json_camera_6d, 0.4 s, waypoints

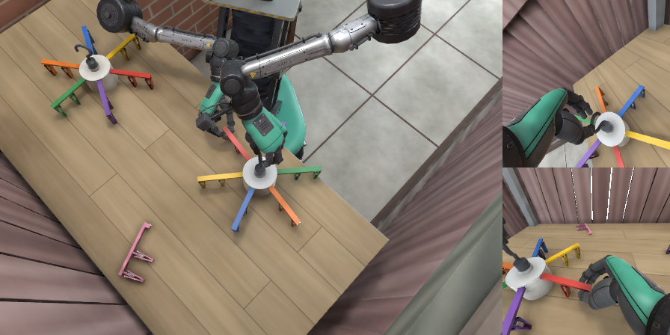R -69 -102 1063, 38 75 54, -80 56 -20, 9, tips 15 34 125, 24 60 126, 6 57 125, -10 41 65, -21 39 58. L 26 -29 906, -1 36 93, -72 -65 25, 17, tips 15 -31 124, 24 -63 126, 6 -63 126, -10 -40 66, -21 -39 60. Base. Camera 1023, 0 -35 -94
{"right": {"position": [-0.069, -0.102, 1.063], "rotation": [0.453, 0.355, -0.818, -0.805, 0.558, -0.204], "gripper": 0.009, "thumb": [0.015, 0.034, 0.125], "index": [0.024, 0.060, 0.126], "middle": [0.006, 0.057, 0.125], "ring": [-0.010, 0.041, 0.065], "little": [-0.021, 0.039, 0.058]}, "left": {"position": [0.026, -0.029, 0.906], "rotation": [-0.693, 0.670, -0.266, -0.721, -0.648, 0.248], "gripper": 0.017, "thumb": [0.015, -0.031, 0.124], "index": [0.024, -0.063, 0.126], "middle": [0.006, -0.063, 0.126], "ring": [-0.010, -0.040, 0.066], "little": [-0.021, -0.039, 0.060]}, "base": [0.000, 0.000, 0.000]}

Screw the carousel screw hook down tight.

{"right": {"position": [-0.069, -0.102, 1.063], "rotation": [0.453, 0.354, -0.818, -0.804, 0.558, -0.204], "gripper": 0.007, "thumb": [0.016, 0.036, 0.124], "index": [0.024, 0.059, 0.126], "middle": [0.006, 0.057, 0.125], "ring": [-0.010, 0.041, 0.065], "little": [-0.021, 0.039, 0.058]}, "left": {"position": [0.024, -0.027, 0.918], "rotation": [-0.423, 0.848, -0.319, -0.906, -0.394, 0.155], "gripper": 0.017, "thumb": [0.015, -0.031, 0.124], "index": [0.024, -0.063, 0.125], "middle": [0.006, -0.063, 0.126], "ring": [-0.010, -0.040, 0.066], "little": [-0.021, -0.040, 0.059]}, "base": [0.000, 0.000, 0.000]}
